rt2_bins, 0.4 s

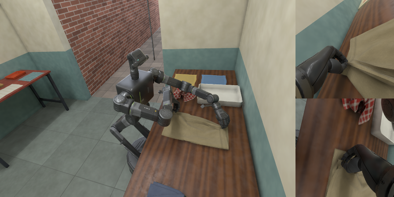R 254 146 38, 12 -45 -88, 26 87 -41, 0, tips 16 44 122, 22 58 125, 5 58 125, -12 54 122, -28 56 109. L 668 136 35, 28 -18 -94, -66 68 -33, 0, tips 13 -47 121, 19 -58 126, 4 -55 125, -12 -50 122, -28 -53 109. Base. Camera 761 -824 986, -50 64 -58, 83 54 -13

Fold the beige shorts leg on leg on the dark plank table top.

0 127 131 126 127 128 128 255 128 128 128 128 128 128 128 128 128 128 128 128 128 128 128 127 131 125 128 128 128 255 128 128 128 128 128 128 128 128 128 128 128 128 128 128 128 128 128 128
